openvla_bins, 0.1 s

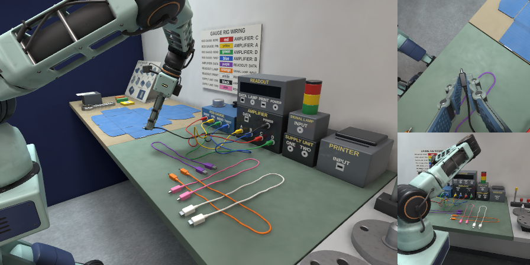R -168 -33 817, -40 86 32, 1 -35 94, 12. Base. Camera 355, -3 -94 -35

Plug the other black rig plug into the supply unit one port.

144 126 120 129 153 136 0 128 128 128
